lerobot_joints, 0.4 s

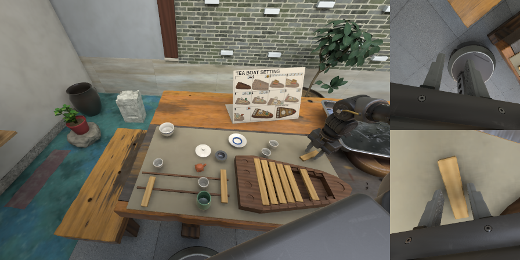R joints 84 79 -116 70 -60 9 -9, 365 -708 31, 0 0 -100, -100 -6 0, 38. L joints 136 63 -132 125 -79 16 -20, 400 430 260, 0 0 -100, 24 -97 0, 32. Torso joints 744. Base. Head -19 46. Camera 127 -26 660, 65 -22 -72, -32 -95 0
{"right_j1.pos": 84.3, "right_j2.pos": 78.6, "right_j3.pos": -115.5, "right_j4.pos": 70.1, "right_j5.pos": -60.0, "right_j6.pos": 9.0, "right_j7.pos": -9.1, "right_grip.pos": 34, "left_j1.pos": 136.4, "left_j2.pos": 62.5, "left_j3.pos": -132.2, "left_j4.pos": 124.8, "left_j5.pos": -78.9, "left_j6.pos": 16.4, "left_j7.pos": -19.6, "left_grip.pos": 29, "t1.pos": 743.8, "forward.pos": 0.0, "left.pos": 0.0, "turn_left.pos": 0.0, "pan.pos": -18.5, "tilt.pos": 46.3}

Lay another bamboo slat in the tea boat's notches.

{"right_j1.pos": 83.6, "right_j2.pos": 78.4, "right_j3.pos": -115.6, "right_j4.pos": 69.7, "right_j5.pos": -59.2, "right_j6.pos": 9.2, "right_j7.pos": -9.1, "right_grip.pos": 34, "left_j1.pos": 136.4, "left_j2.pos": 62.5, "left_j3.pos": -132.2, "left_j4.pos": 124.8, "left_j5.pos": -78.9, "left_j6.pos": 16.4, "left_j7.pos": -19.6, "left_grip.pos": 29, "t1.pos": 743.8, "forward.pos": 0.0, "left.pos": 0.0, "turn_left.pos": 0.0, "pan.pos": -18.6, "tilt.pos": 46.3}
